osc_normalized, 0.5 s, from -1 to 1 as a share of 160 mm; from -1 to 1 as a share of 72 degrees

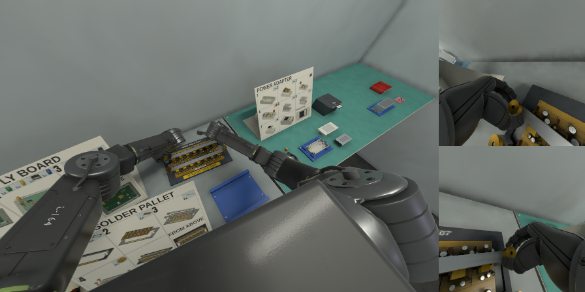R 577 -224 850, 1 0 -100, 77 -63 1, 18, tips 13 24 104, 20 54 105, 5 57 105, -9 36 47, -18 35 42. L 570 78 849, 0 0 -100, -38 -92 0, 34, tips 12 -16 105, 20 -63 105, 6 -62 105, -8 -34 55, -18 -33 50. Base. Camera 121 -29 1499, 52 -23 -83, -40 -92 0

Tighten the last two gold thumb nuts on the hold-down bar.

[0.003, -0.003, -0.004, 0.003, 0.004, 0.149, 0.38, 0.000, -0.069, 0.015, 0.008, 0.043, 0.008, 0.002, 0.056, 0.016, 0.000, 0.000, 0.000, 0.000, 0.000, 0.000, 0.005, 0.004, 0.000, 0.000, 0.001, -0.007, 0.83, 0.004, -0.085, -0.017, -0.003, 0.038, -0.006, 0.000, 0.038, -0.008, 0.000, 0.002, -0.009, -0.003, 0.001, -0.009, 0.000, 0.000, 0.000]
